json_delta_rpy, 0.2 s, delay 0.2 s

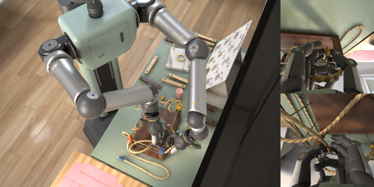R 543 -12 93, 46 -6 -89, -40 87 -27, 15, tips 0 -16 145, 23 19 147, 0 16 146, -23 -21 97. L 577 10 86, -34 -38 -86, 62 -78 10, 11, tips 0 16 146, 23 -25 146, 0 -13 147, -23 22 97. Base. Camera 990 -337 1442, -46 25 -85, 56 83 -6

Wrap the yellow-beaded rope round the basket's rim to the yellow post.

{"right": {"position": {"x": -12.3, "y": 1.2, "z": 23.9}}, "left": {"position": {"x": 7.7, "y": 6.8, "z": 18.5}, "rotation": {"roll": 3.1, "pitch": -3.0, "yaw": -1.6}, "grip": 0.00}}
